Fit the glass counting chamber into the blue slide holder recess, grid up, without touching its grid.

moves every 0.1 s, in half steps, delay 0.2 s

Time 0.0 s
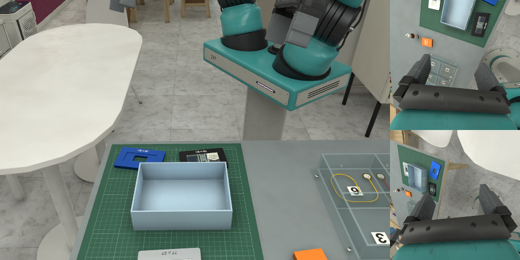C535 R451556469482587454455534583094 L539553398471589466486531594094

hold
L494504499501496502500
L486510501504492502500
L477516500507486502500
L470524501510480503500
L464530500511476501500
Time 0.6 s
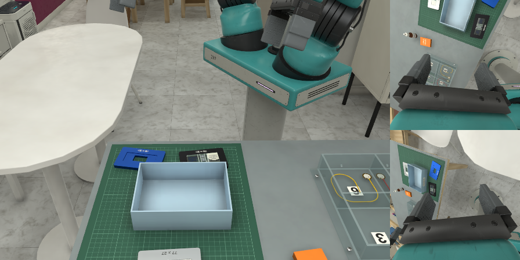C535 R451556469482587454455534583094 L536555398472590467480528594094

L463530502510474503500
L462532500510472503500
L464532500510472503500
L464534500507472502500
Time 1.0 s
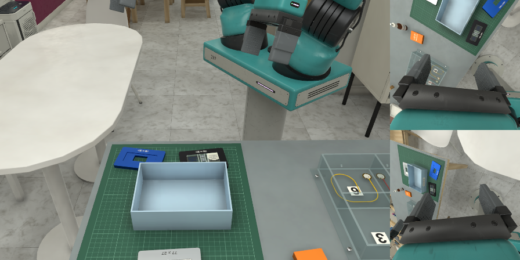C535 R451556470482587454455534583094 L528562398477592469461520590094

L466534502504472502500
L464536500504472502500
L466536499505470503500
L469538499504470502500
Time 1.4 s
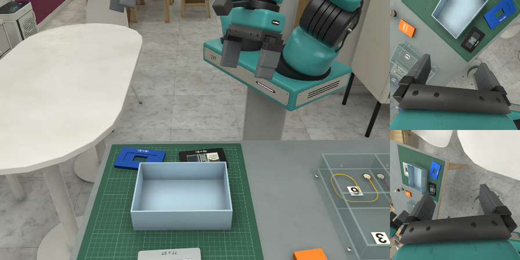C535 R451556469482587454455534583094 L520569398482593469443516580094

L470538501504470502500
L472540500502470503500
L473542498500470503500
L474542500500468503500
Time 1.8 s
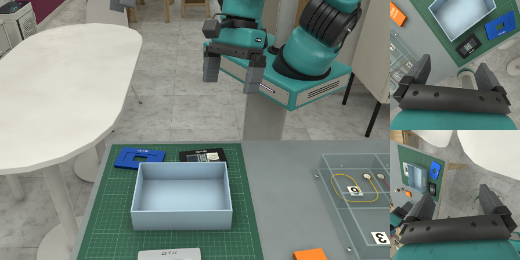C535 R451556469482587454455534583094 L513578398487594468425512565094

L474542500500468503500
L477544500498468504500
L480544498497468502500
L483546498495468504500
